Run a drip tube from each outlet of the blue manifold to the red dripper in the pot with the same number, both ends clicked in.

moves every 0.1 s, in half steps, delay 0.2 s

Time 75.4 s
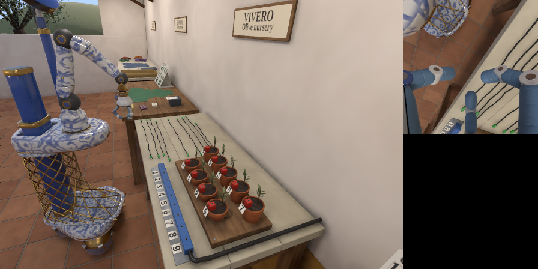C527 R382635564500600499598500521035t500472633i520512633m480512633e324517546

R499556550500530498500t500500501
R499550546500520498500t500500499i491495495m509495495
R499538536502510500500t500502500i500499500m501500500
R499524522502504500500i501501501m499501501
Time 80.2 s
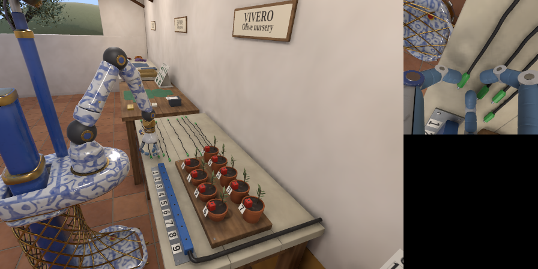C527 R431667511500600500593500536031t500477633i520511633m480511633e409532484

R500512500
hold
Rt500505500i496498500m504498500
hold
hold
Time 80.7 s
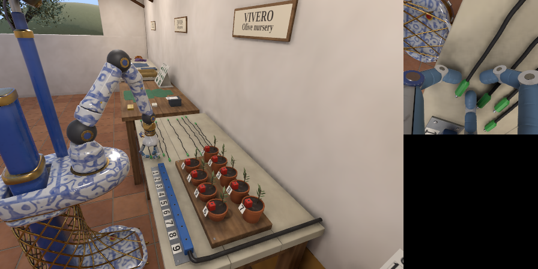C527 R430670511500600500593500536030t500477632i520511632m480511632e410533486

Rt500503501i496498501m504498501
Rt500503501
Ri496498501m504498501
Rt500498500i496498500m499500500
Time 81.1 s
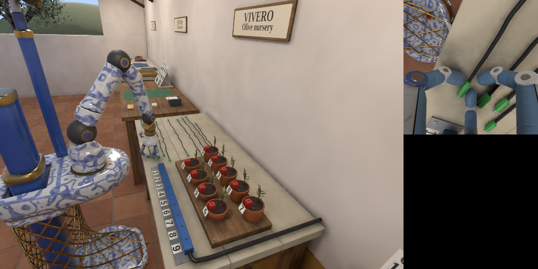C527 R430670511500600500593500536019t500482632i515509632m485509632e410533486

Ri496497500m499500500
Ri496497500
Ri496498501
Ri496498501
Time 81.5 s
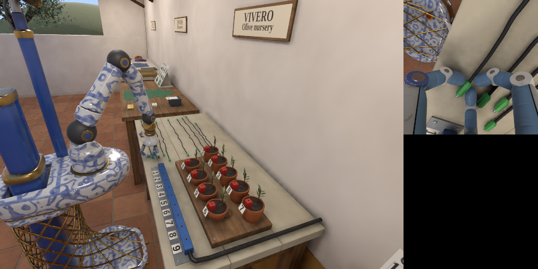C527 R431670511500600500593500536015t500482632i511506632m486508632e410533486

Ri496498501
Ri496498500
Ri496498500
Ri496498501
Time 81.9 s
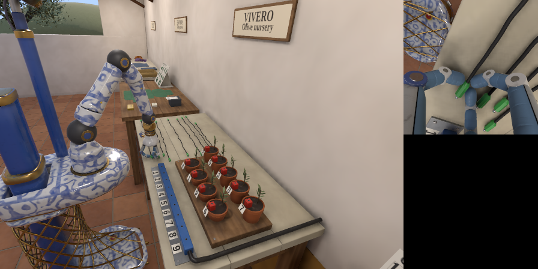C527 R431670512500600500593500536012t500482632i506504632m485508632e410533486

Ri496498501
Rt500501500i501500500
Rt500506498i496497496m506497497
Rt500510495i490494490m512493492
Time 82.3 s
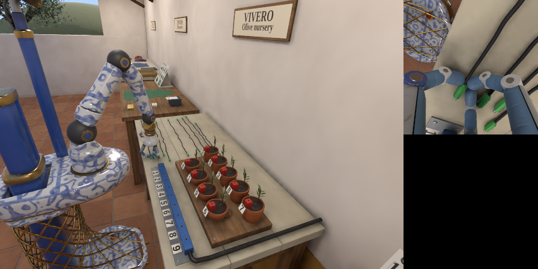C527 R431670512500600500593500536009t500482632i502501632m485508632e410533486

Rt500512493i486492487m515491489
Rt500511494
Rt500508496i490494492m507496495
hold
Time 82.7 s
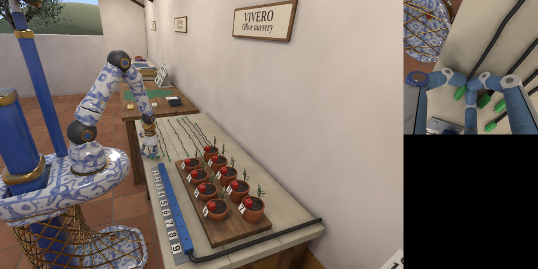C527 R430670511500600500593500536003t500485631i502502631m491506629e411533486

hold
Rt500506496i492495493m506496496
Rt500501499i502501498m499500499
Rt500494501i514507501m492504502
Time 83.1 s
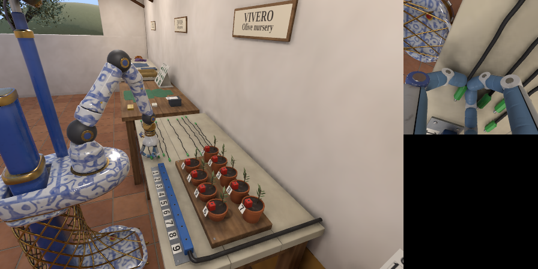C527 R430670511500600500593500536003t500485631i502502631m491506630e411533486

Rt500492502i518509502m490505503
Rt500491502i519509502m491505503
Rt500493502
Rt500495501i508504501m496502501
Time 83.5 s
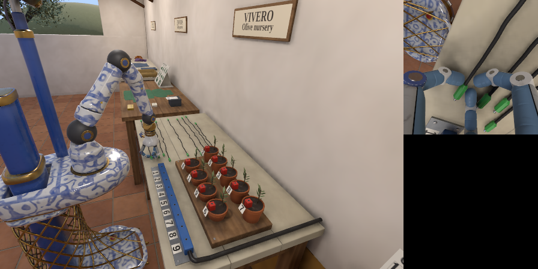C527 R431670511500600500593500536024t500479632i516509632m483510632e411533486

Rt500496501i504503501
hold
hold
Rt500504499i497499499m503498498
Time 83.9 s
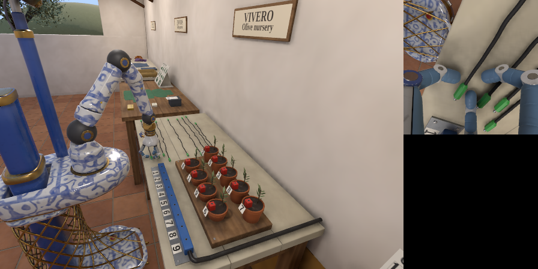C527 R431670511500600500593500536034t500475632i523513632m480511632e410533486

Rt500510497i491495496m510494495
Rt500514494i485491491m515491490
R500494500i487492492m513493492
R500480500t500493503i505503504m491505505
R500462500t500489505i510506508m485508509
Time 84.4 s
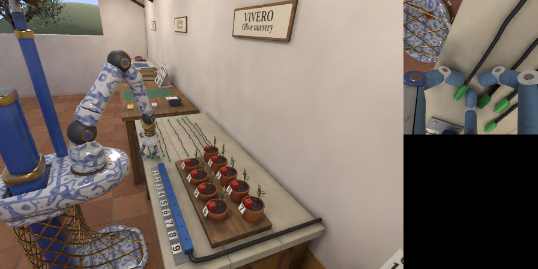C527 R431670511500600500593500536011t500485629i512507626m491506626e410533486

R500464500t500490505
Rt500497502m495503503
hold
Rm501499499
